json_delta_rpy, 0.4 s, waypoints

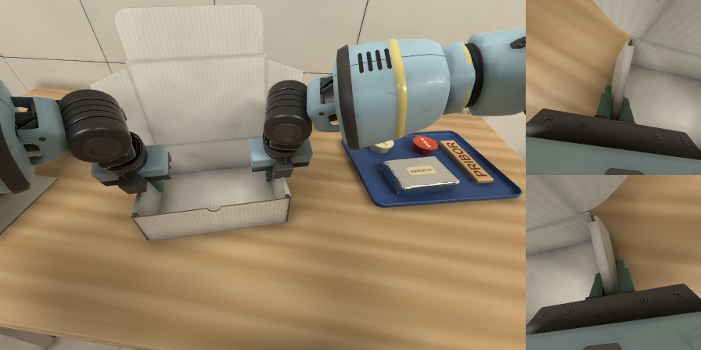R 595 -107 821, 34 0 -94, -2 -100 0, 16. L 596 149 833, 36 -1 -93, -2 -100 0, 9. Base. Head -10 45. Camera 225 -15 1201, 70 -12 -71, -17 -98 0

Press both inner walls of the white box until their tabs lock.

{"right": {"position": {"x": 1.2, "y": -2.5, "z": 6.3}, "rotation": {"roll": -0.2, "pitch": -0.6, "yaw": 0.1}, "grip": 0.33}, "left": {"position": {"x": 0.0, "y": 4.5, "z": -2.6}, "rotation": {"roll": -0.5, "pitch": 0.8, "yaw": -0.3}, "grip": 0.00}, "base": {"forward": 0.1, "left": -0.3, "turn_left": 0.0}}
